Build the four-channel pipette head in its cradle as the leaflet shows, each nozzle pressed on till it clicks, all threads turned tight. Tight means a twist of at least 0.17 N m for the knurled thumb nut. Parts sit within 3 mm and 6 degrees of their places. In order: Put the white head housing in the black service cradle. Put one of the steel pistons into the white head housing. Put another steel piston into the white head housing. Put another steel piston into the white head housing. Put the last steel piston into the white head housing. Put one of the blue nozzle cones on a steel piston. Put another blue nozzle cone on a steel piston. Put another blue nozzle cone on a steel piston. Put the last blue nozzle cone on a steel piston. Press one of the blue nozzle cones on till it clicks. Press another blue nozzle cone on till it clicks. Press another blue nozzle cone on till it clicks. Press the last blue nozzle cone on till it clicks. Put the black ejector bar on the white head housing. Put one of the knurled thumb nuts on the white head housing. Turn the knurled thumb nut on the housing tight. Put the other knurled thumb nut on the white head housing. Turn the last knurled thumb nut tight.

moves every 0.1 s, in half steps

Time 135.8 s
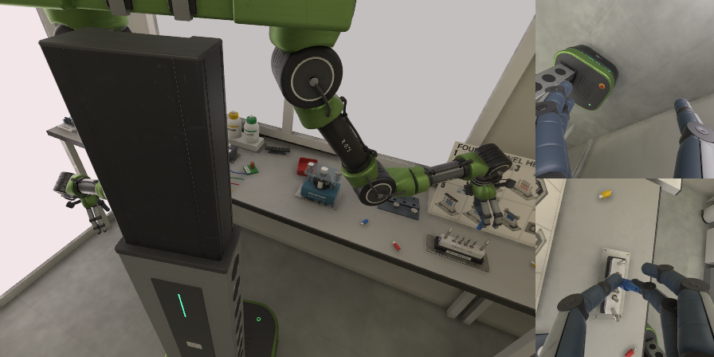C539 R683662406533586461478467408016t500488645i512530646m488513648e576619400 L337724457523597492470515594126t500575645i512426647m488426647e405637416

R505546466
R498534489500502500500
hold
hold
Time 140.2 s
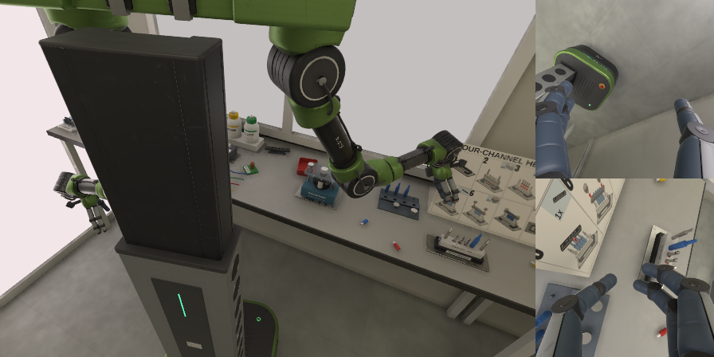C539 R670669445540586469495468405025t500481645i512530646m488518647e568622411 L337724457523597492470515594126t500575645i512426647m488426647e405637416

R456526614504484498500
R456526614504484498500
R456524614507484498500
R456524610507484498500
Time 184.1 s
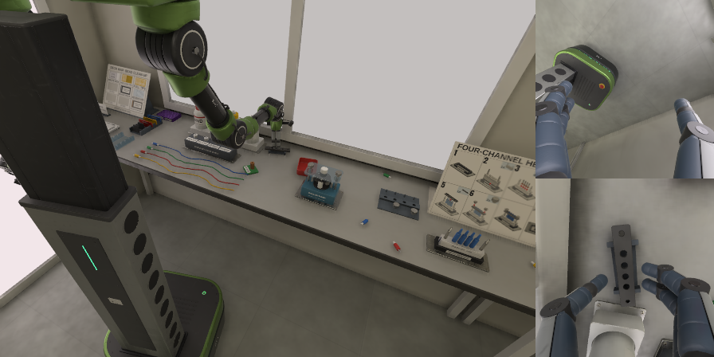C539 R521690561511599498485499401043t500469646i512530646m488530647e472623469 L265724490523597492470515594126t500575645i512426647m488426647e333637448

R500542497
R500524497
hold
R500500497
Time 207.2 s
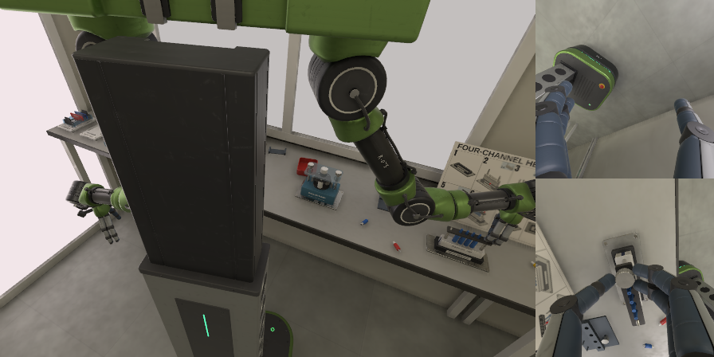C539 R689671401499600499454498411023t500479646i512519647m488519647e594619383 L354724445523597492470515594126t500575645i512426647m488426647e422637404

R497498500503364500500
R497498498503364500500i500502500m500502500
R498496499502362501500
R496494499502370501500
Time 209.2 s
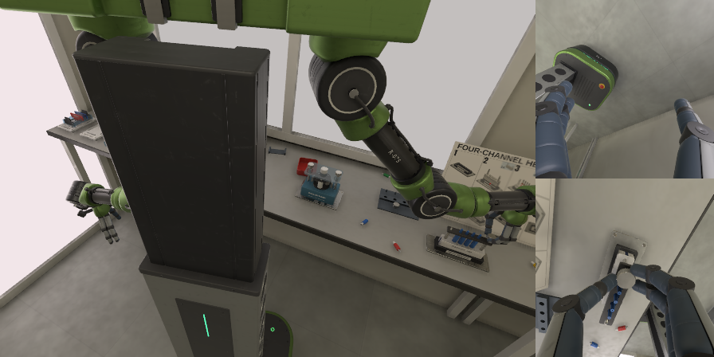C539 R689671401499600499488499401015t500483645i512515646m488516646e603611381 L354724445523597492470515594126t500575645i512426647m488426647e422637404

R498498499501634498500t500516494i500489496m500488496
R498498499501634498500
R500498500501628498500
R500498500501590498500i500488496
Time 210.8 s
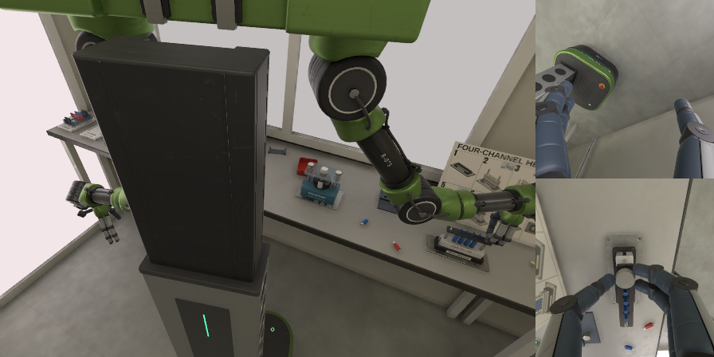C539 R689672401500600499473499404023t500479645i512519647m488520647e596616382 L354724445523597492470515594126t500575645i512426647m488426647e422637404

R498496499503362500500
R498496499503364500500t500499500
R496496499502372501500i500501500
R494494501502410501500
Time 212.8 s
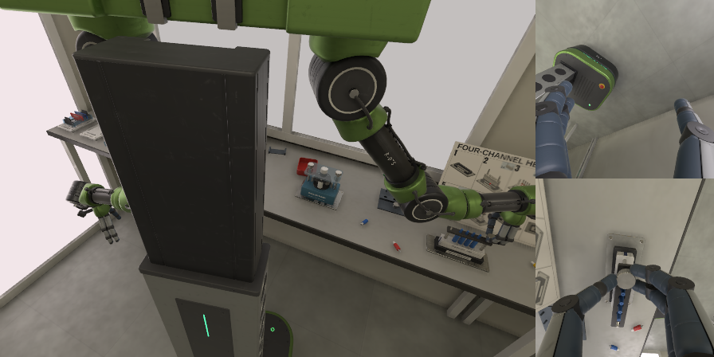C539 R689672401499600499468499405015t500483644i512515646m488515646e599614382 L354724445523597492470515594126t500575645i512426647m488426647e422637404

R498498499501634498500
R500496500501628498500
R500496500501590498500
hold
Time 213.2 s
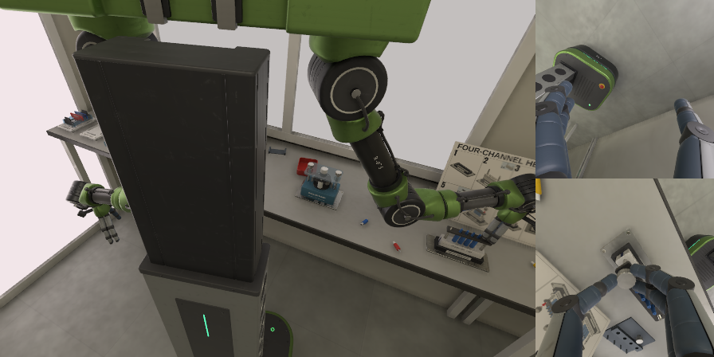C539 R689672401499600500416499446015t500483644i512515646m488515646e589622384 L354724445523597492470515594126t500575645i512426647m488426647e422637404

hold
hold
hold
Rt500507498i500494498m500494498
R497496498501488498500t500499500i500499500m500499500
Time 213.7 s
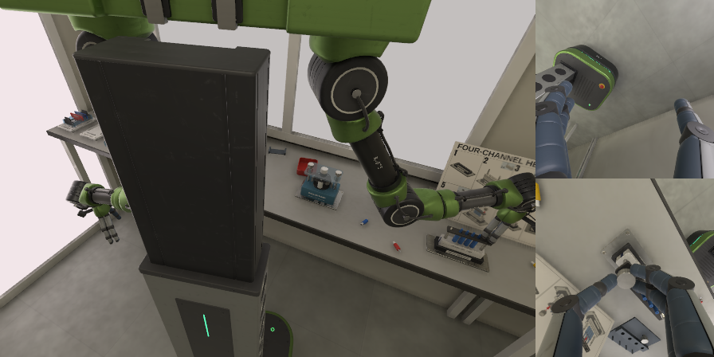C539 R689672401500600500415500448016t500483645i512515646m488516646e589622384 L354724445523597492470515594126t500575645i512426647m488426647e422637404

R496496499500450500500t500499500i500502500m500502500
R496496499500408500500t500498500i500503500m500503500
R496496499500378500500t500498500i500503500m500504500
R498498499503366500500
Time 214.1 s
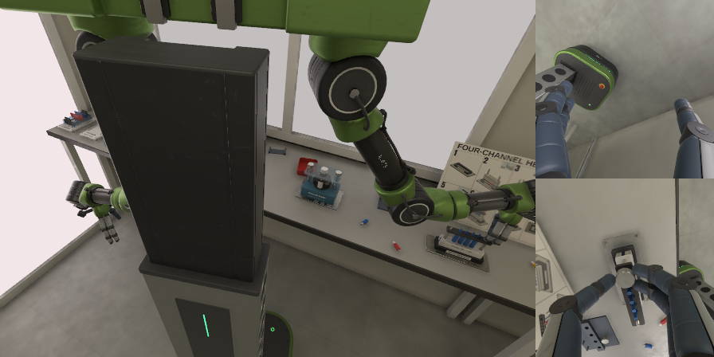C539 R689671401500600499454499411022t500479645i512518647m488519647e593619383 L354724445523597492470515594126t500575645i512426647m488426647e422637404

R498498499503362500500t500499499
R498496499503362500500
R497496500500364500500t500501500i500502500m500501500
R496496499502372501500t500500501m500501500
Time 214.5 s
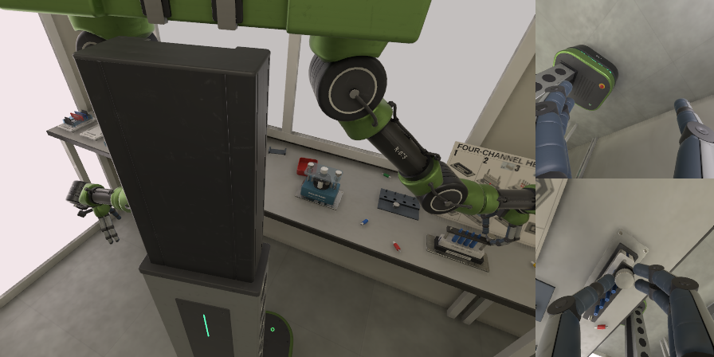C539 R689672401501600499534499406024t500479644i512520647m488520647e607607382 L354724445523597492470515594126t500575645i512426647m488426647e422637404

R494496501502410501500m500501500
R496494499502452501500
Rt500499500i500501500
hold
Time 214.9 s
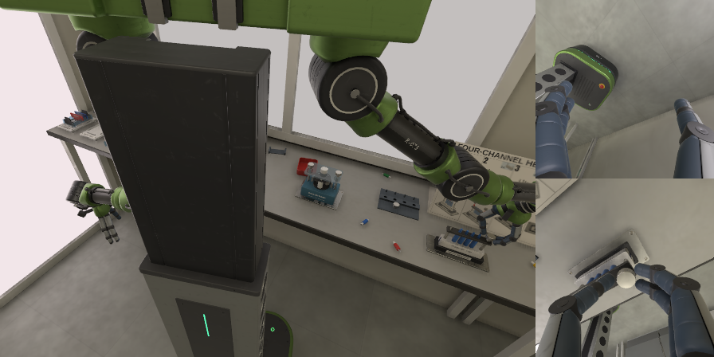C539 R689671401500600500561500421025t500478645i512521647m488521647e615597383 L354724445523597492470515594126t500575645i512426647m488426647e422637404

hold
R498498499500504500500t500504500i500495500m500496500
R498500499500506500500m500495500
R498500499500506500500t500504500i500495500m500495500
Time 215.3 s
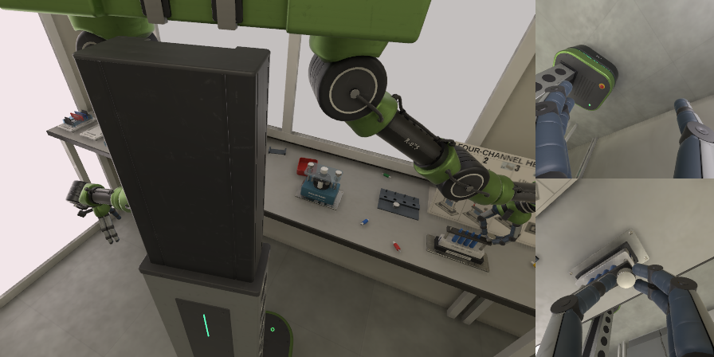C539 R689671401500600500559500420019t500481645i512518647m488518647e615596383 L354724445523597492470515594126t500575645i512426647m488426647e422637404

R497500498500506500500t500504500i500495500m500495500
R497498498500506500500t500502499i500497499m500498499
R497498498500512500500t500508496i500493497m500493497
R498500499500548500500t500514494i500489495m500489495
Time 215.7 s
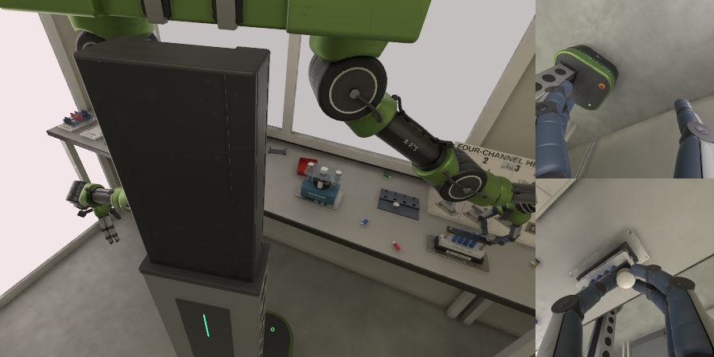C539 R689671401500600500555500416016t500482645i512516646m488516646e614598383 L354724445523597492470515594126t500575645i512426647m488426647e422637404

R498500499498590499500t500513495i500491496m500490496
R498498499500622497500i500491497
R498498499501632498500t500514495i500490497m500490497
R498498499501634498500i500489496m500489496
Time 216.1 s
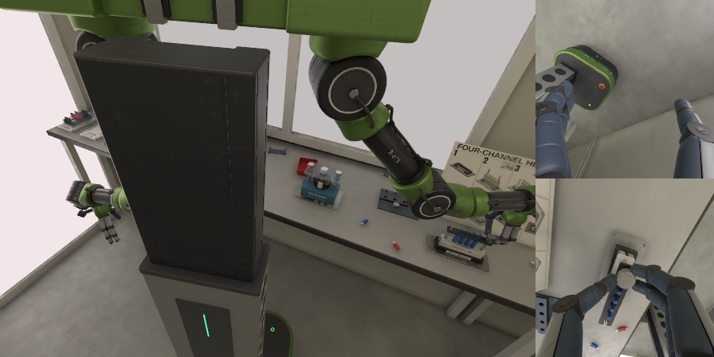C539 R689672401500600499488499401015t500483644i512516646m488516646e603611381 L354724445523597492470515594126t500575645i512426647m488426647e422637404

R498498499501634498500
R498498499501634498500
R498498499501628498500
R500498500501590498500
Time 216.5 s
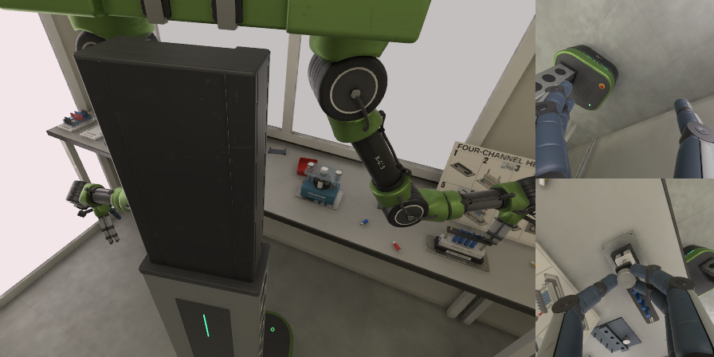C539 R689672400499600500421499438015t500483644i512516646m488516646e591621383 L354724445523597492470515594126t500575645i512426647m488426647e422637404

R499498502500546497500
hold
hold
hold
R498496499500498500500t500510496i500491497m500492497
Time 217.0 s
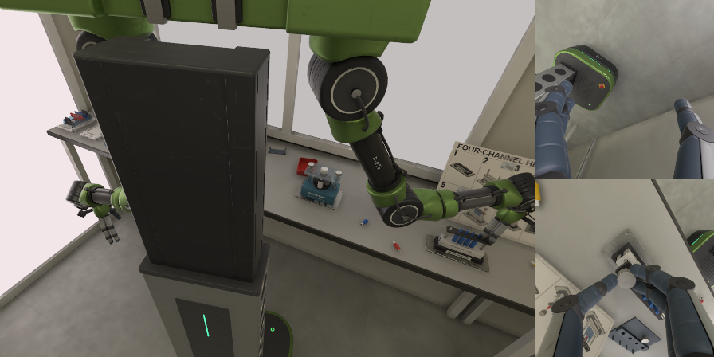C539 R689672401500600500415500448015t500483644i512516646m488516646e588622384 L354724445523597492470515594126t500575645i512426647m488426647e422637404

R498496499500488500500t500503499i500497499m500497499
R497496498500450500500t500499500i500501500m500501500
R497496498500408500500t500498500i500502500m500502500
R497496498500378500500t500497500i500503500m500503500
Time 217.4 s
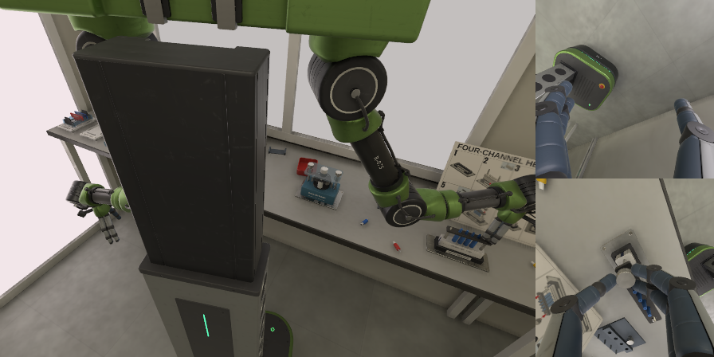C539 R689671401500600499430499429019t500481645i512517646m488517646e591621383 L354724445523597492470515594126t500575645i512426647m488426647e422637404

R498498499503366500500m500503500
R498498499503362500500
R498496499503362500500
R497496500500364500500
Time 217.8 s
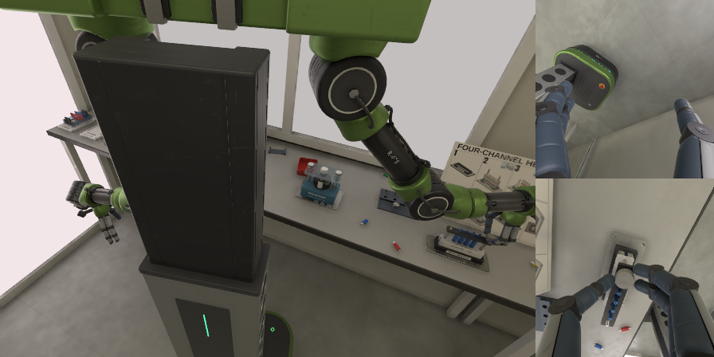C539 R689672401500600499504499400023t500479645i512519646m488520646e603610381 L354724445523597492470515594126t500575645i512426647m488426647e422637404

R496496499502372501500
R494496501502410501500
R496494499502452501500i500501500m500501500
R496496499i500502500
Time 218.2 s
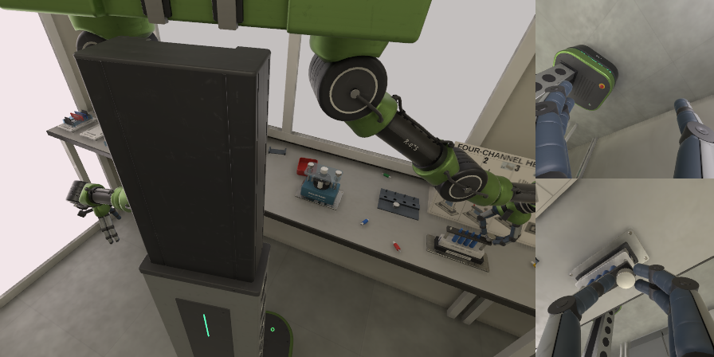C539 R689671401500600500560500420024t500479645i512519646m488520646e615597383 L354724445523597492470515594126t500575645i512426647m488426647e422637404

R497496498m500501500
Rt500499501m500501500
Rt500502501i500496500m500496500
R498498499500504500500t500503501i500495500
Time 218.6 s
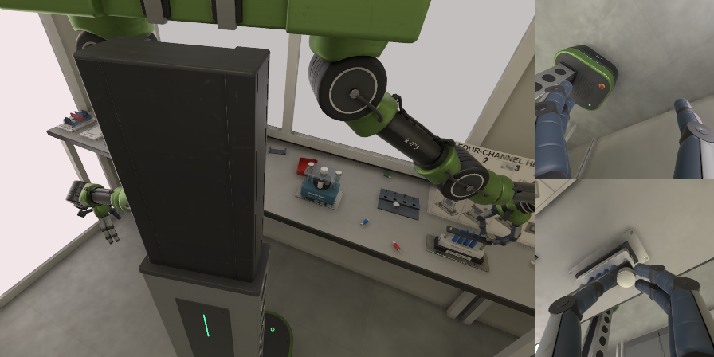C539 R688671401500600500561500421023t500479646i512519647m488519646e615596383 L354724445523597492470515594126t500575645i512426647m488426647e422637404

Rt500505500m500496500
R498498499500506500500t500505500i500495500m500495500
R498498499500506500500t500501500i500500499
R498500499500506500500t500504499i500497499m500498499
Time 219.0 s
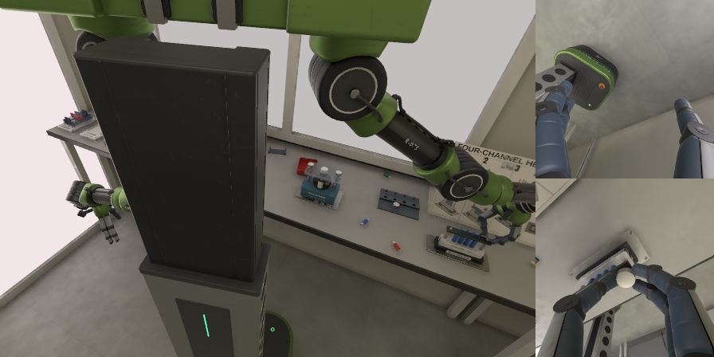C539 R689671401500600500558500419018t500482646i512518647m488516647e615597383 L354724445523597492470515594126t500575645i512426647m488426647e422637404

R498500499501512498500t500510496i500493498m500494498
R498500499501548498500t500515493i500489496m500491496
R500500497498590499500t500512495i500491497m500492497
R498498499500622500500i500490497m500491497
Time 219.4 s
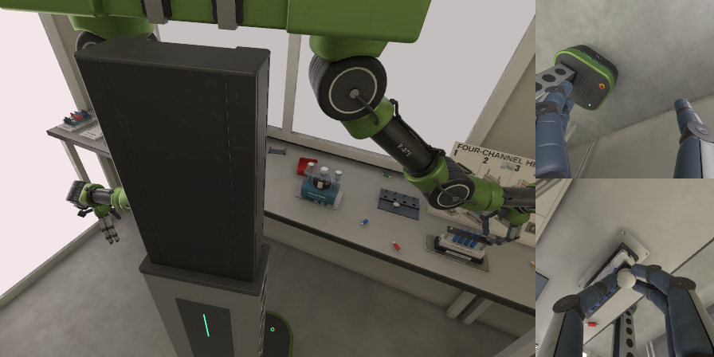C539 R689672401500600499528499404015t500483645i512516646m488516646e610603382 L354724445523597492470515594126t500575645i512426647m488426647e422637404

R498498499500632500500t500513495i500490497m500491497
R498498499501636498500t500515494i500488496m500489496
R498498499501634498500t500516494m500488496
R498498499501634498500
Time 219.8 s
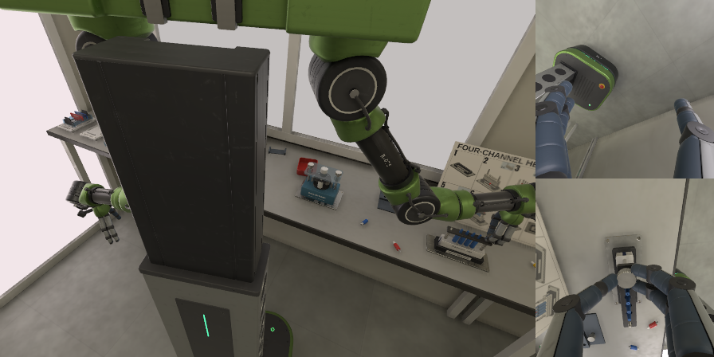C539 R689672401499600499450499414015t500484645i512516646m488516646e596617382 L354724445523597492470515594126t500575645i512426647m488426647e422637404

R498498499501626498500t500515494
R500498500501590498500i500487496
hold
hold
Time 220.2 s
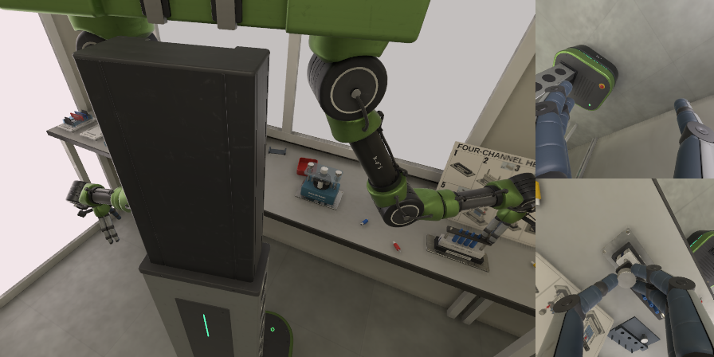C539 R689672401500600500415500448015t500484645i512516647m488516646e589622384 L354724445523597492470515594126t500575645i512426647m488426647e422637404

hold
hold
Rt500508497i500493498m500494498
R497496498500488500500t500499500i500499500m500499500
R497496498500450500500t500498500i500501500m500501500
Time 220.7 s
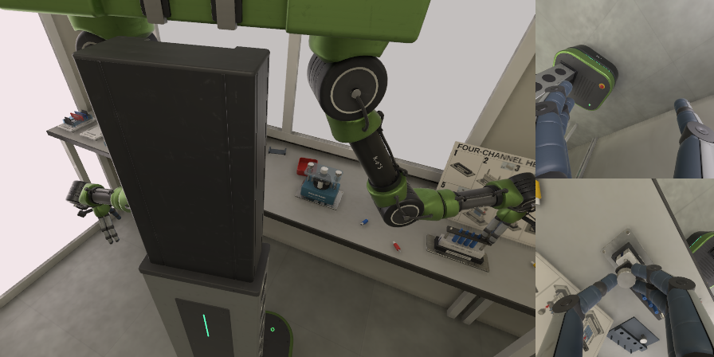C539 R689671401500600500417499445017t500482645i512517647m488516647e589622384 L354724445523597492470515594126t500575645i512426647m488426647e422637404

R496498499500408500500t500498500i500503500m500503500
R497498498501378498500t500498500i500504500m500505500
R497498500501366498500t500498500
R498496499503362500500
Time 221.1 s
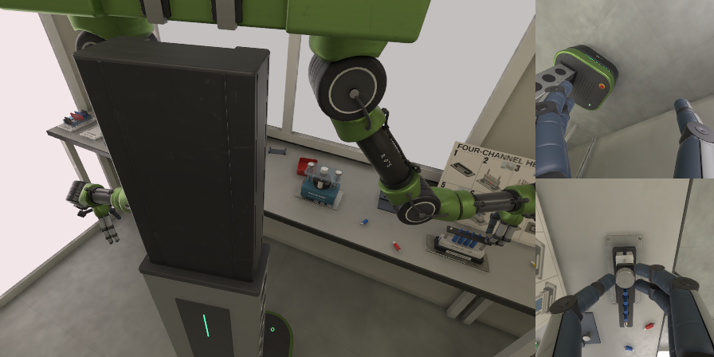C539 R689672401500600499473499404024t500479645i512521647m488520647e596617382 L354724445523597492470515594126t500575645i512426647m488426647e422637404

R498496499502362501500m500501500
R498496499502364501500
R496496499502372501500t500499500m500501500
R494496501502410501500
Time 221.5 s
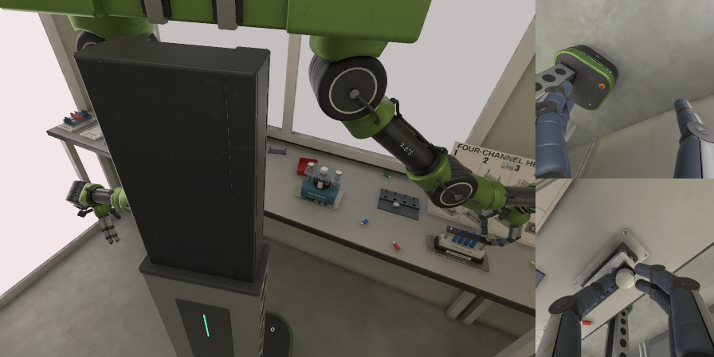C539 R689672401500600500551499414026t500478645i512521647m488521647e611602382 L354724445523597492470515594126t500575645i512426647m488426647e422637404

R494496501502452501500
R496496499
hold
hold
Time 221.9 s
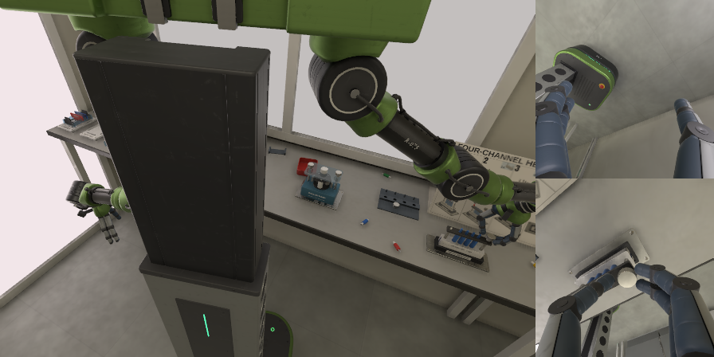C539 R688671401500600500561500421026t500478645i512521647m488522647e615597383 L354724445523597492470515594126t500575645i512426647m488426647e422637404

R500498497500504500500t500504500i500495500m500496500
Rt500505500i500494500m500495500
R500500497500506500500i500494500m500495500
R498500499500506500500t500505500i500499499m500495500
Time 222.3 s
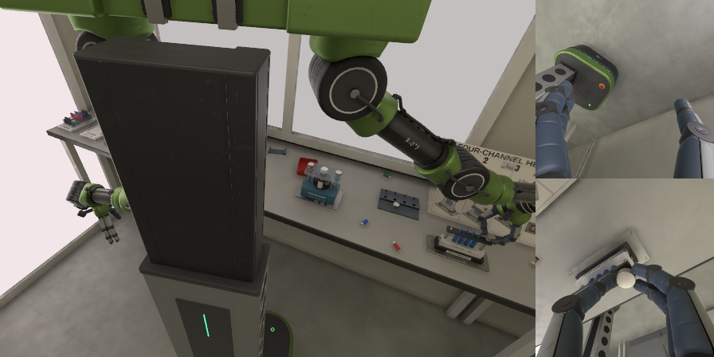C539 R689671401500600500559500419019t500481646i512517647m488518647e615596383 L354724445523597492470515594126t500575645i512426647m488426647e422637404

R497500498500506500500t500499500m500498500
R497498498501514498500t500506498i500494498m500496499
R498500499500548497500t500511495i500489496m500492496
R498500499498590499500i500489497
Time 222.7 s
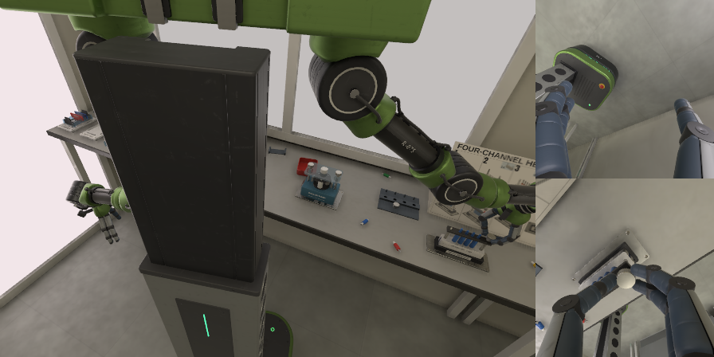C539 R689672401500600500545500410016t500483645i512516646m488516646e613600383 L354724445523597492470515594126t500575645i512426647m488426647e422637404

R498498499500620500500t500511496m500492497
R498498499500632500500t500512495i500489497m500492497
R498498499501634498500t500514495i500488496m500490497
R498498499501634498500t500515494i500487495m500489496
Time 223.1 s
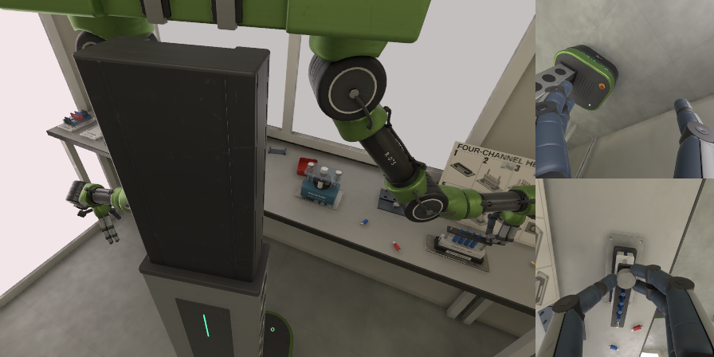C539 R689672401499600499468499405015t500483645i512516647m488516646e599614382 L354724445523597492470515594126t500575645i512426647m488426647e422637404

R498498499501634498500
R498498499501628498500
R500498500501590498500
R500496500500546497500
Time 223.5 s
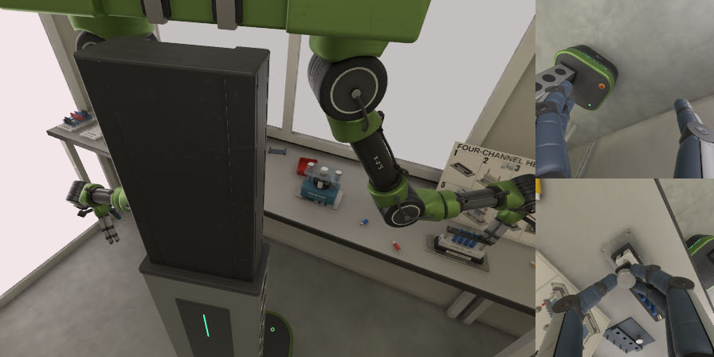C539 R689672401499600500416500446015t500483645i512515646m488516646e589622384 L354724445523597492470515594126t500575645i512426647m488426647e422637404

hold
hold
hold
hold
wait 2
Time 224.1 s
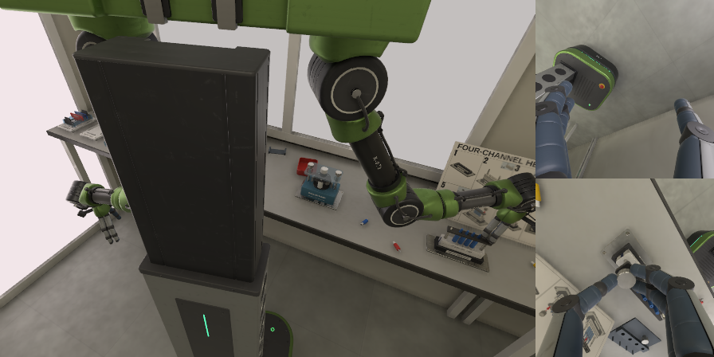C539 R689672401500600499415500448015t500483645i512515646m488516646e589622384 L354724445523597492470515594126t500575645i512426647m488426647e422637404

R496496499
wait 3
R497496498500498500500t500508497i500494498m500494498
R497496498500488500500t500500501i500499500m500499500
R497496498500450500500t500498500i500501500m500502500
R496496499500408500500t500498500i500503500m500503500
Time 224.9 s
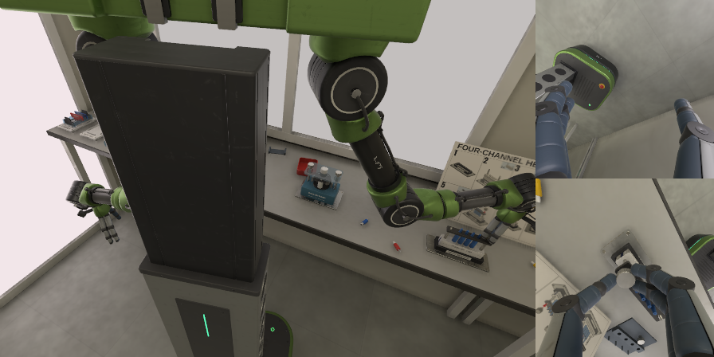C539 R689672401500600499420499440018t500481646i512517647m488516646e589622384 L354724445523597492470515594126t500575645i512426647m488426647e422637404

R497496498502378501500t500498499i500503500m500504500
R498496499502366501500
R498496499503364500500
R498496499503364500500t500499500
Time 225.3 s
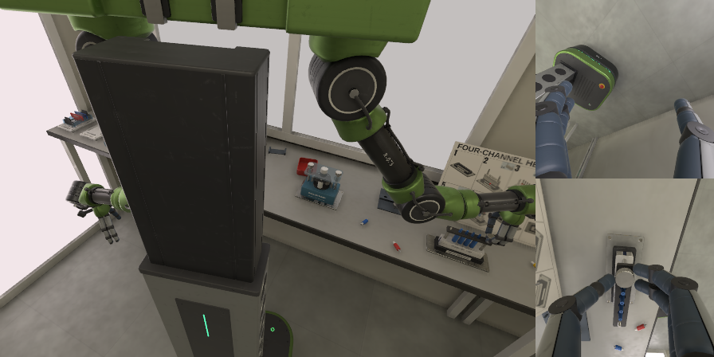C539 R689671401500600499483499401023t500479645i512519647m488520646e600614382 L354724445523597492470515594126t500575645i512426647m488426647e422637404

R497496500503364500500
R497496500502370501500
R494496501502408501500t500501500i500502500
Rt500500501m500501500
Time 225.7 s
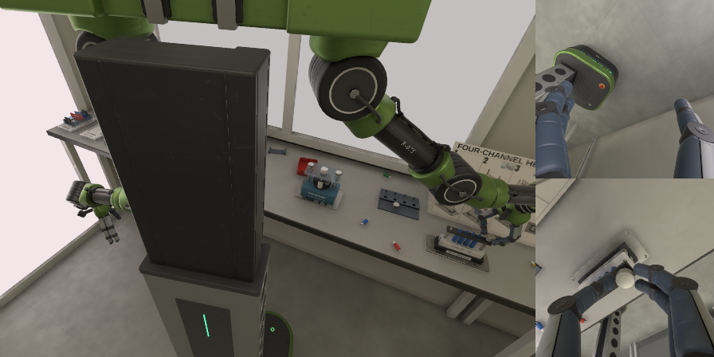C539 R689671401500600500556500417024t500479645i512520647m488520646e614598383 L354724445523597492470515594126t500575645i512426647m488426647e422637404

Rt500499501
R497496498500498500500
Rt500499500
hold
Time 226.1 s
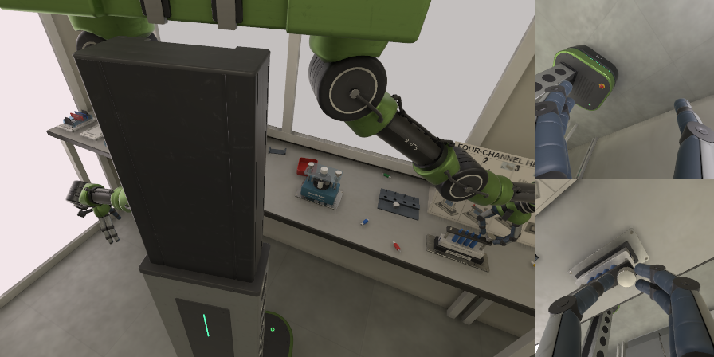C539 R688671401500600500561500421026t500478646i512521647m488521646e615597383 L354724445523597492470515594126t500575645i512426647m488426647e422637404

hold
hold
R500500497
hold
hold
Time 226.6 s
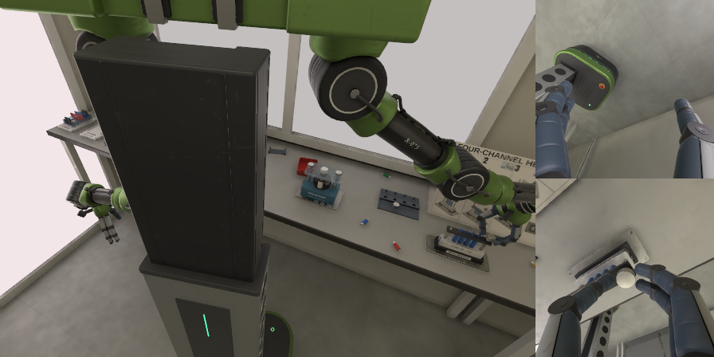C539 R689671401500600500561500421026t500478646i512521647m488521646e615596383 L354724445523597492470515594126t500575645i512426647m488426647e422637404

R498498499
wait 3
R498498499500502500500t500505500i500494500m500495500
R498498499500504500500
R497498498500506500500t500505500i500494500
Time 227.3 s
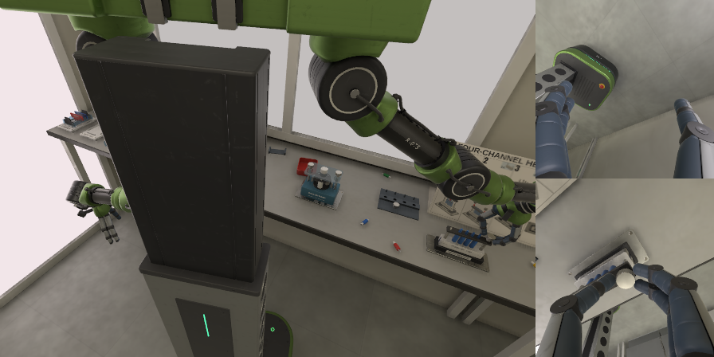C539 R689672401500600500560500420020t500481646i512518647m488518647e615596383 L354724445523597492470515594126t500575645i512426647m488426647e422637404

R497498498500506500500t500501500i500494500m500495500
R497498498500506500500t500502499i500498499m500499499
R498498499500512500500t500508497i500494497m500495498
R498500499500548500500t500514495i500490496m500491497
